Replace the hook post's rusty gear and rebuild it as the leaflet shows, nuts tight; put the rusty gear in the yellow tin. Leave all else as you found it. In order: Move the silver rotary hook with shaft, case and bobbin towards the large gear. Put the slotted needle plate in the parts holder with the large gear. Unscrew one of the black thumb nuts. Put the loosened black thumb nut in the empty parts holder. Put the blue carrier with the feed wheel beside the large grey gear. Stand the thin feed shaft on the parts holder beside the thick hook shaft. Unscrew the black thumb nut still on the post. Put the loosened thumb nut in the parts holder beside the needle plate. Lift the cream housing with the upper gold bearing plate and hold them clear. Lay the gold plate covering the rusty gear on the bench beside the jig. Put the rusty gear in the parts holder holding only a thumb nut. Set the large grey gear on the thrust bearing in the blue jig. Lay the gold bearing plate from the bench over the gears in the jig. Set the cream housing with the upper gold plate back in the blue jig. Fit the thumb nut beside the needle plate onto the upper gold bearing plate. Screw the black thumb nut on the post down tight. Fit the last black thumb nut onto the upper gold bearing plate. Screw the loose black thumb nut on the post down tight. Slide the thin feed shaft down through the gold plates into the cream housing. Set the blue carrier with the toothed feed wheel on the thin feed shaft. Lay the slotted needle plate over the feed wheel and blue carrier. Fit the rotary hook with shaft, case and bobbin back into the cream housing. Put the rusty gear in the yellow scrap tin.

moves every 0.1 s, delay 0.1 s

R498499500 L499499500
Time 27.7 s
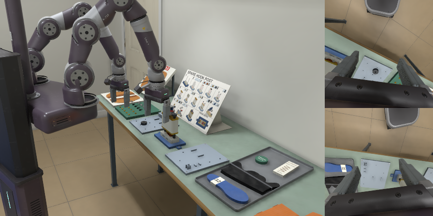C522 R495622540501600500426500567094e461504531 L444636621499600500426499567094e409521606

R498496500 L499496500
R499489500e500491500 L498490500e500491500
R499481500e500482500 L498481500e500482500
R498475500e499477500 L499475500e499477500
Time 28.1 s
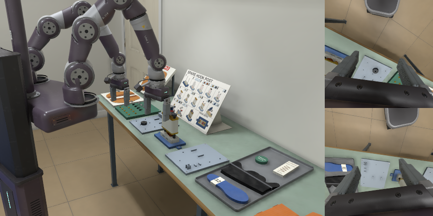C522 R495618540501600500426500567094e461500531 L444632621499600500426499567094e409517606

R498474500e498477500 L498475500e499477500
R498476500e499478500 L498476500e499478500
R499480500e502480501 L499480500e501480501
R499488500e506486501 L499488500e503487501
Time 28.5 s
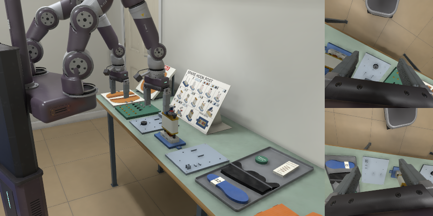C522 R495608540501600500426500567094e460491531 L444622621499600500426499567094e408508606

hold
hold
hold
hold
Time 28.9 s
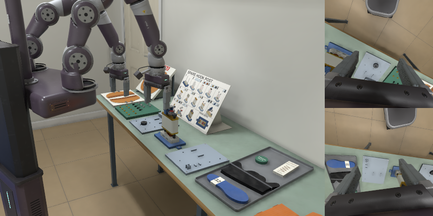C522 R495607540500600500426500567094e461489531 L444622621499600500426499567094e409507606

hold
B504499495
B514497482
B528495464
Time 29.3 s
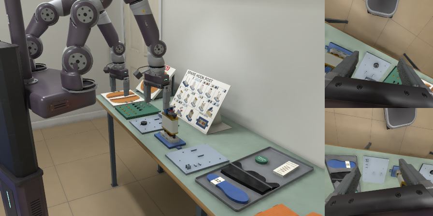C522 R496607538501600500427500569094e463489531 L446621621499600500427499569094e412507607

B541492448
B549489437
B552488433
B552489433
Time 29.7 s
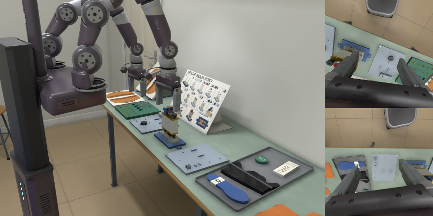C522 R511607530500600500440500580094e476489527 L476622620499600500440499580094e439507611

B546490441
B535492455
B522495471
hold
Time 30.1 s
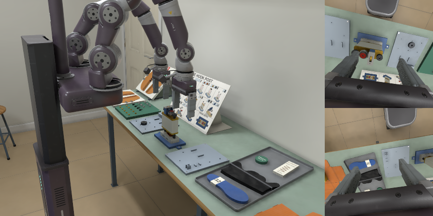C522 R522608520500600500452500587094e486489522 L500622614498600500452499588094e461506611

hold
hold
hold
hold
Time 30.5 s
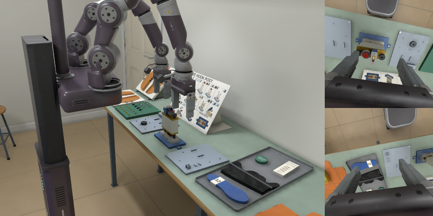C522 R520607520501600500452500588094e486489522 L498621614499600500452499588094e461507611

hold
hold
hold
hold
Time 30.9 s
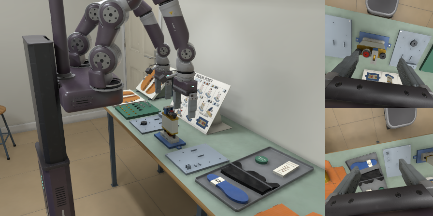C522 R521607520500600500452500588094e486489522 L499622614499600500452499588094e461507611

R498502508500505500493 L499499500500506500491
R501507517500511500476 L502501499500514500469
R504513528500520500500 L505502497500524500500
R505517538500527500480 L507503496500533499492
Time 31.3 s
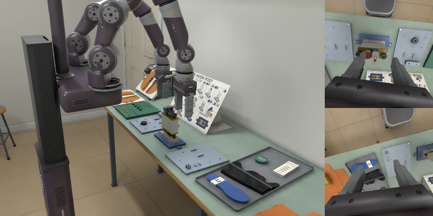C522 R522610527500600500466500594070e489491526 L500622613499600501470499595063e462508611

R505519544500532500500 L508503495499538499500
R504520547500534500492 L507503495499540499500
R503520546500533499500 L507503495500541499500
R503519543500531499500 L507503495500542499500
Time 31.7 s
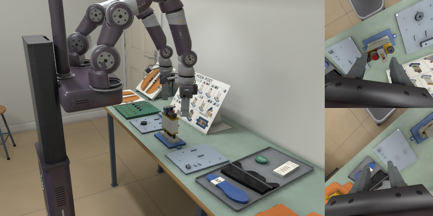C522 R524619545500600499512501599042e496498538 L504624611500600500526500597055e464510609

R503514533501524500500 L508504495500541500500
R502509523501516500500 L508505494500541500500
R500504512501508499500 L507507494500539499500
R499501504501503499500 L506510495500536499500
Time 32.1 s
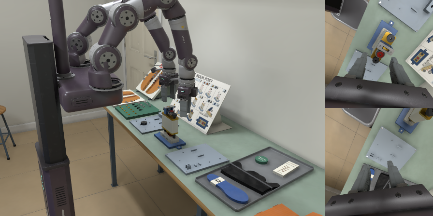C522 R526624556500600499537501593042e498503546 L508626609499600500575501566055e467514608

L503513497500524499500
L501515499500511499500
L499511500500503499500
hold
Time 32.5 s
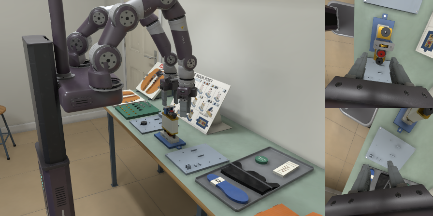C522 R526624556500600500537500593042e498503545 L509632608500600500588500547055e469518608

L499500500500500500500
R498499500
hold
hold
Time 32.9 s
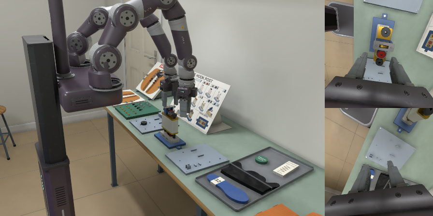C522 R526624556500600500537500593042e498503545 L509632608500600500588500547055e469518607

hold
R498499501 L498498501
R498498501 L497498501
hold
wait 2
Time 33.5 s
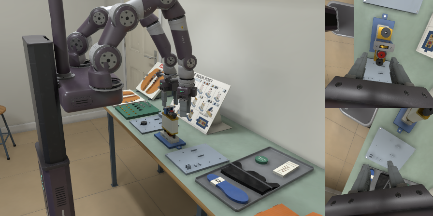C522 R525624556500600500537500593042e498503545 L509632608500600500588500547055e469518608

L503507501501499500500
L506515502
L504521501
L501522501500499500500
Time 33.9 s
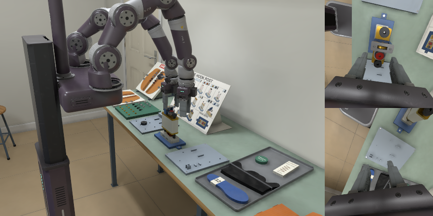C522 R525624556500600500537500593042e498503545 L511637608499600500588500548055e472523608

R498499500 L499521500
L498517500
L498510500
hold
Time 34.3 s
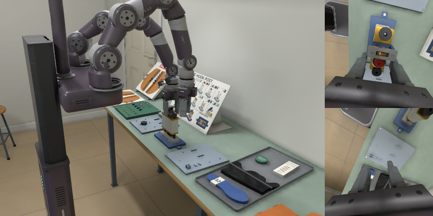C522 R525624556500600500537500593042e498503545 L511645608499600500587500549055e474529607

hold
L498499501500500500460
L498499501500500500460
L499499500500500500460
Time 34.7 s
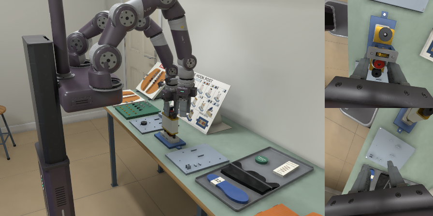C522 R525624556500600500537500593042e498503545 L511645608499600500587500549033e474529608

L499499500500500500490
L499499500500500500490
L499499500500500499490
hold
hold
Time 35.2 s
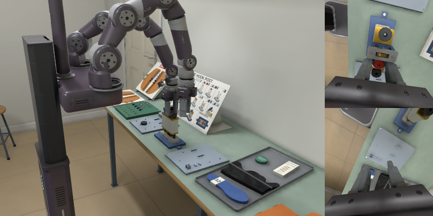C522 R525624556500600500537500593042e498503545 L511645608499600500587500549033e474529608

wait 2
L499494500
L499487500
L499475500
L499468500
L499464500
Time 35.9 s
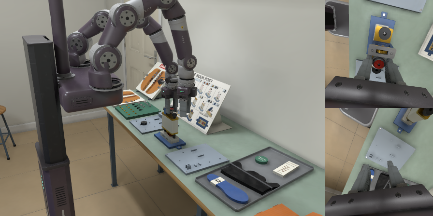C522 R525624556500600500537500593042e498503545 L511638608500600500587500549033e471522607

L499462500
L499461500
L499462500
L499462500
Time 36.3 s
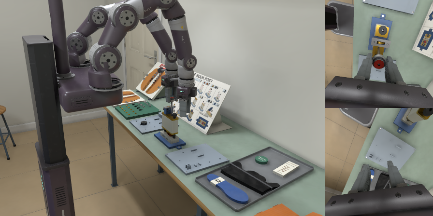C522 R525624556500600500537500593042e498503545 L511623608500600501587500549033e465511607

L499462501
L499462501
L500462502
L505467511
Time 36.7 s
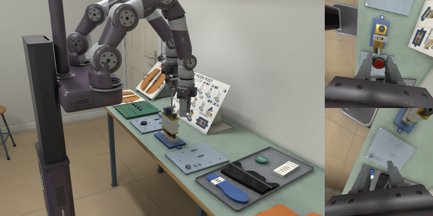C522 R525624556500600500537500593042e498503545 L511607608500600501587499549033e459502608

L510475523
L515490537
L516504547
L508515551
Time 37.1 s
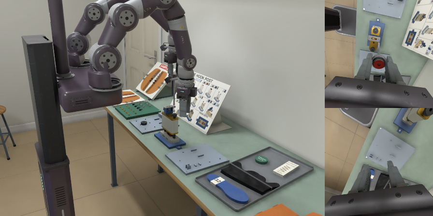C522 R525624556500600500537500593042e498503545 L516600620499600500587500549033e461504615

L497522551
L489526549
L486527547
L485528548
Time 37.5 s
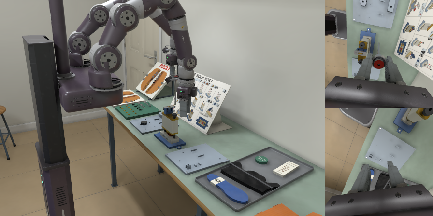C522 R525624556500600500537500593042e498502545 L515609640500600500587501549033e463510626

L485529548501500500500
L486529547
L486529547
L486529545
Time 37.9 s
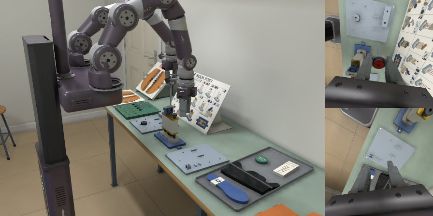C522 R525624556500600500537500593042e498503545 L509621660499600500587501549033e463519639

L486528539
L490524526
L494520513
L497511504
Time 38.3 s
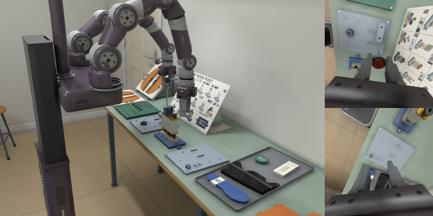C522 R525623556500600500537500593042e498502545 L505632674499600500587501549033e463528647

hold
L499499499
hold
hold
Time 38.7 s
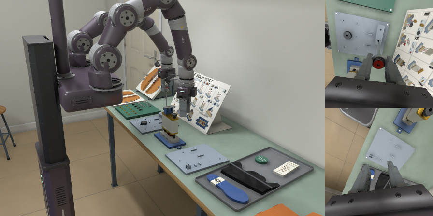C522 R525624556500600500537500593042e498502545 L504634674500600500587500549033e463528647

hold
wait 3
L498504500
L496509501
L496511501
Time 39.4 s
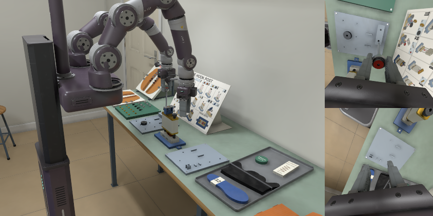C522 R525624556500600500537500593042e498503545 L504636675499600500587500549033e464530648

L498509501
L499508500
L499506500
L499503499
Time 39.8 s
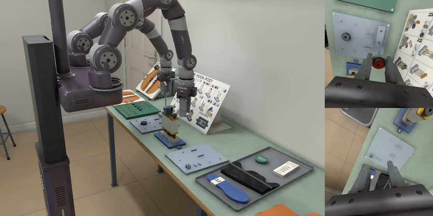C522 R525624556500600500537500593042e498502545 L504640675499600500587500549033e464533648

hold
hold
hold
L498503500
L499508500
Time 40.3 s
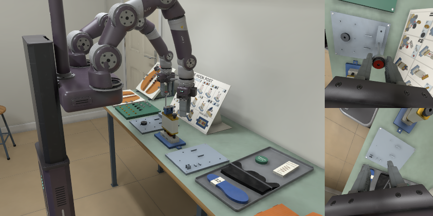C522 R525624556500600500537500593042e498502545 L504641675500600500587500549033e465534649

L499510500
L499509500
hold
L499501500500500500522
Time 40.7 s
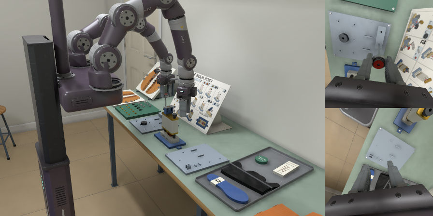C522 R525624556500600500537500593042e498502545 L504645675499600500587500549033e465537649

hold
hold
hold
hold
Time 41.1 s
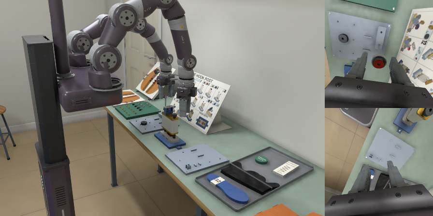C522 R525624556500600500537500593042e498503545 L504646675499600500587501549055e465537649

hold
hold
hold
hold
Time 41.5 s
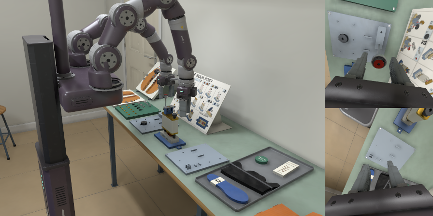C522 R525624556500600500537500593042e498503545 L504646675499600500587501549055e465537649

hold
L499491499
L499482498500499500500
L500472491500494500500
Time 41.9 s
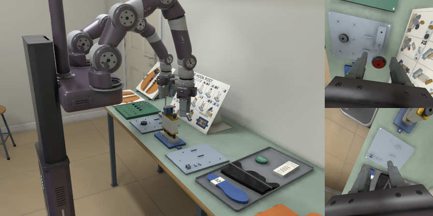C522 R525624556500600500537500593042e498503545 L504643675499600500587500549055e465534649

L500469481500486500491
L501476466500475500500
L501488454499467500494
L501494447499462500500
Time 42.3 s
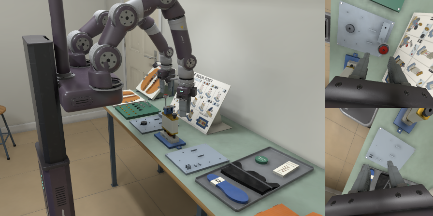C522 R525624556500600500537500593042e498503545 L504634665500600501572500569039e464524641

L501494446499461501494
L501494446499461501500
L502495447500461500500
L501495447500461500500
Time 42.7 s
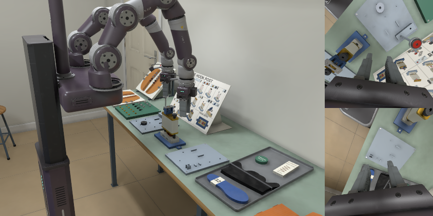C522 R525624556500600500537500593042e498503545 L506631643499600501524500597034e466519627

L501495447499461500500
L501495450499463500500
L501497455499467500497
L501500466499475500500
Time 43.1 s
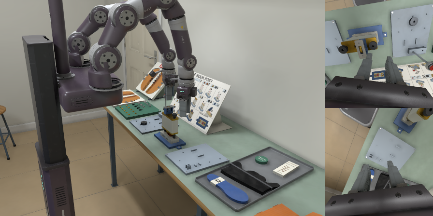C522 R525624556500600500537500593042e498503545 L507630622499600501470498595032e467516615

L500503479499485500500
L499503490499493500500
hold
hold
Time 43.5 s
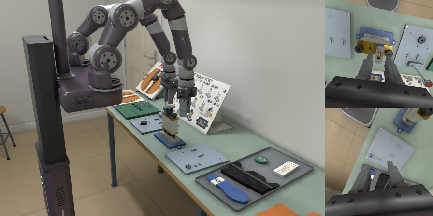C522 R525624556500600500537500593042e498503545 L507631614499600501452499588031e468517611

hold
hold
hold
L498499501
hold
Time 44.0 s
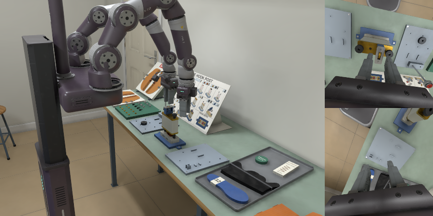C522 R525624556500600500537500593042e498503545 L507631615499600500452499588031e468517611

hold
L499499500
hold
L499500500
L499506501
L499512501500499500500
